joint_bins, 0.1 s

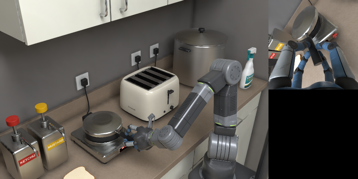R joints -31 -21 -44 139 98 -73 118, 279 -309 124, -1 -87 -50, 0 50 -87, 27, tips 0 -22 146, 18 1 144, 3 21 144, -21 0 145. Camera 978 410 942, -62 -61 -50, -70 72 -1

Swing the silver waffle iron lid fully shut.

128 127 130 129 129 126 129 50 128 127 128 128 128 128 128 130 128 127 128 128
